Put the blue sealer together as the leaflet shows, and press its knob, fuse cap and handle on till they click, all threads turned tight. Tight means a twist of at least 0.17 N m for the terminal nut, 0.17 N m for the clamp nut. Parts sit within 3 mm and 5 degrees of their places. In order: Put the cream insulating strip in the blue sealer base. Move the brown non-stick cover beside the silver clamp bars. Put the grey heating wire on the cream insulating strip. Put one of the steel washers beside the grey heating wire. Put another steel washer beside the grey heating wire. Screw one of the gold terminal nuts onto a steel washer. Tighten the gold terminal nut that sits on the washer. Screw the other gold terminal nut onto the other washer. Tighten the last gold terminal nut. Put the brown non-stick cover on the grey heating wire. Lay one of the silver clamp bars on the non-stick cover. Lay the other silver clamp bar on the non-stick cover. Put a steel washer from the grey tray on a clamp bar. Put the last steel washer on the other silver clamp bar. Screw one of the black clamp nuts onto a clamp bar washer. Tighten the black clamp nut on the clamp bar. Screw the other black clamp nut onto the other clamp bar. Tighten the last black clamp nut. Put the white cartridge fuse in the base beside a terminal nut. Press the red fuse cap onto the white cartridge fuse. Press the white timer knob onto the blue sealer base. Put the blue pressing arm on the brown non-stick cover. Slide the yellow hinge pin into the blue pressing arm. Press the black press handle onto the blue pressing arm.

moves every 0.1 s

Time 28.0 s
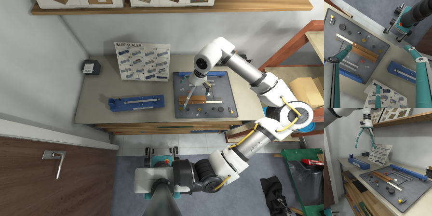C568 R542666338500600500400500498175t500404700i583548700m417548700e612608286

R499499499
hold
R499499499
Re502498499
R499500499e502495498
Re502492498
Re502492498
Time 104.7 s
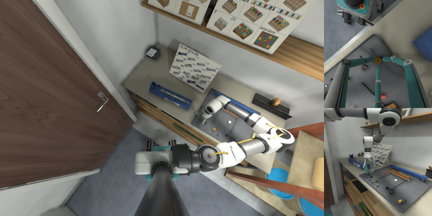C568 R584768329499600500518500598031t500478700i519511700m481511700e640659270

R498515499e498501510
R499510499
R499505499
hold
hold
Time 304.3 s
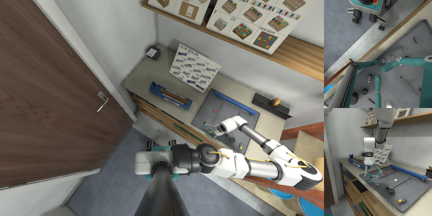C568 R603770297500600500525500597008t500500699i514508646m487508646e641648233

R498513503
R498506505
R497502507
R497501510t500500501
R498501512
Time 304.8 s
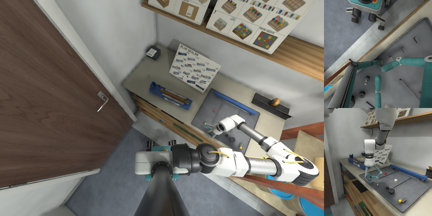C568 R603773300500600500525500597009t500498700i514508646m487508646e642649238

R499502512
R500502512t500504500
R501502512
R502503514t500507498
R503503514t500508498
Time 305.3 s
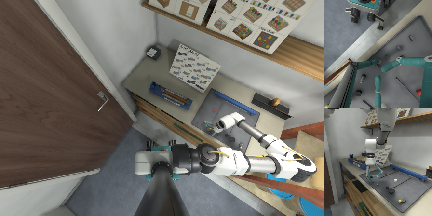C568 R604773304500600500525500597008t500499700i514508646m487508646e643651241

R504503513t500508497
R504502511
R503501510
R504501510t500500501
R503500509t500499501
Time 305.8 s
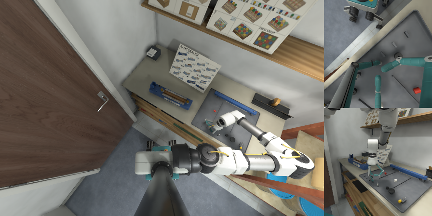C568 R605773308500600500525500597008t500500700i514508646m487508646e643652244

R502496505
R501490502
R499481498500500500500e499498486
R498476497t500499500
R498479498t500498500
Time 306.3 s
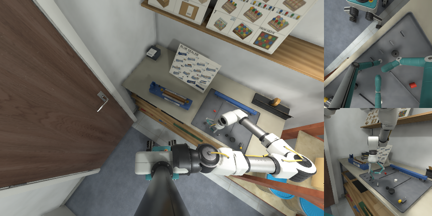C568 R605767308500600500525500597009t500501699i514508646m487508646e642651240

R498486499
hold
hold
hold
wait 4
Rt500495502i502501506m498501506
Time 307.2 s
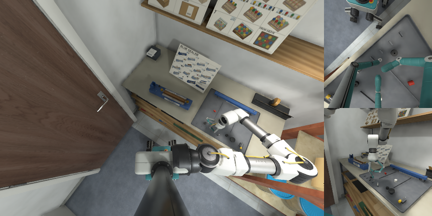C568 R605765308500600500525500597008t500500700i514508646m487508646e642650238

Rt500472507i513507528m487507528
Rt500447508i538522548m461522548
Rt500422499i555532543m445532543
Ri546527522m453527522
Rt500462492m477513506
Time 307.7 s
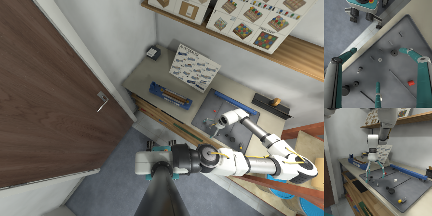C568 R605765308500600500525500597159t500414703i574543700m425543700e642650238

Ri512507500m489506500
Ri507504500m493504500
Rm495503499
R499499499500501500500t500505500i493496500m506497500
R499500500500503500500t500511500i490494500m510494500
R499501500500504500500t500511500i491495500m510494500
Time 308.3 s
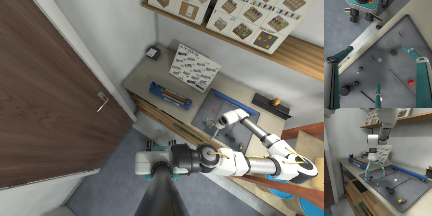C568 R605765308500600500526500597163t500410700i575543700m424544700e642650239

R499501500500505500500t500511499i492495499m509495499
R499501500500505500500t500511500i491495500m509495500
R499501500500506500500t500511500i491495500m510494500
R499501500500506500500t500512500i490494500m510494500
R499501500500506500500t500511500i491495500m510494500
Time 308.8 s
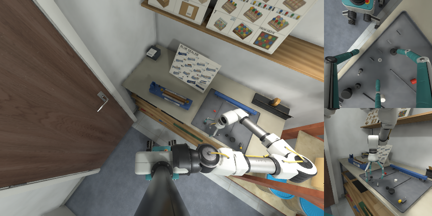C568 R605766308499600500534500594128t500429700i561535700m440535700e642651239

R499501500500505500500t500512500i491495500m510494500
R499501500500505500500t500512500i490494500m510494500
R499501500500505500500t500512500i490494500m510494500
R499501500500506499500t500512500i490494500m510494500
R499501500500506499500t500512500i490494500m510494500
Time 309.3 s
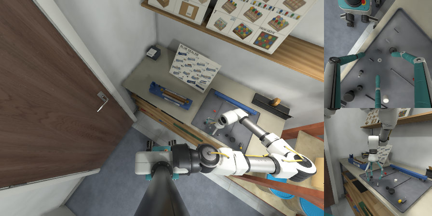C568 R605767309499600500541500591090t500449700i546526700m456525700e642651240

R499501500500506500500t500512490i490494496m510494491
R499501500500506500500t500512479i490494486m511494481
R499501499500505500500t500512471i490494476m510494471
R499501500501505500500t500511479i490495474m509495478
R499501500501505500500t500511490i491495483m508495488
